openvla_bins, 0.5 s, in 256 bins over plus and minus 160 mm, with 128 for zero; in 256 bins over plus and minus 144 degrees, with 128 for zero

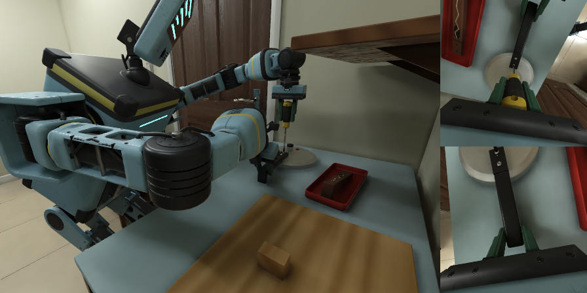R 156 81 682, 32 70 64, 78 18 -60, 32. L 254 -109 750, 4 93 35, -82 -17 55, 33. Base. Camera 349, -3 -94 -33

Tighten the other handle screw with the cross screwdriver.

128 128 128 128 128 128 0 128 126 127 130 175 145 0 128 128 128
